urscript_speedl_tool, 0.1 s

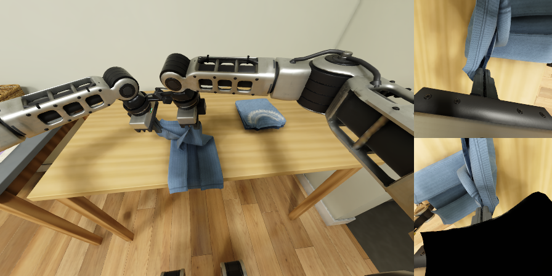R -36 323 389, 14 94 31, 6 -32 95, 2. L -174 352 403, 13 94 31, -4 32 -95, 2. Base. Head -7 45. Camera 1254, 0 70 71, 100 0 0

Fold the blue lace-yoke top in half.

speedl(in_tool([-0.056, -0.035, 0.015, -0.09, 0.11, -0.17]), a=5) # right
rq_move(255) # right
speedl(in_tool([0.049, 0.051, -0.010, 0.07, -0.14, -0.14]), a=5) # left
rq_move(255) # left
set_base([0.000, 0.000, 0.00])
set_head([0.00, 0.00])
